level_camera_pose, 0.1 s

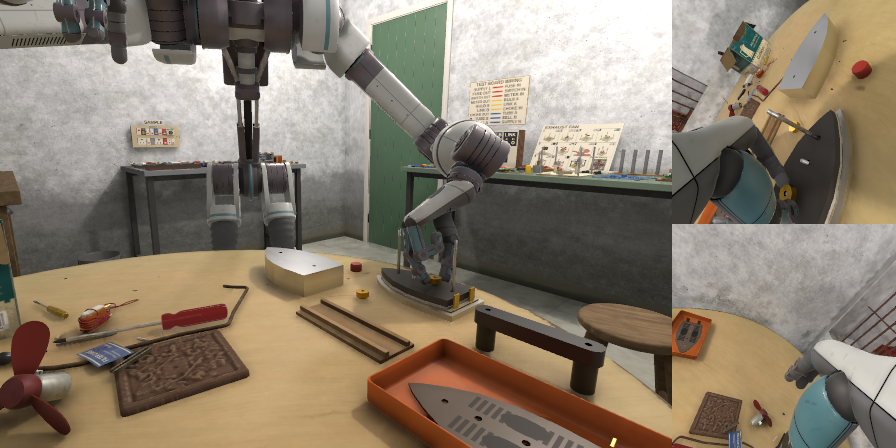R -310 -131 564, 0 100 0, 25 0 -97, 119, tips 21 -14 152, 30 130 154, 6 130 155. L 181 237 685, 9 94 -34, 97 -1 23, 6, tips 22 -39 153, 24 -77 154, 9 -54 80. Base. Camera 291, 0 21 98, 100 0 0
R423467391500600500525500403119t500500500i500500500m500500500 L545559421509594466597499523006t500500500i500500500m500500500 B500500500

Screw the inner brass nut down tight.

R422467391500600500525500403119 L545559421493594467598500479000t500490498i501509498m500499498
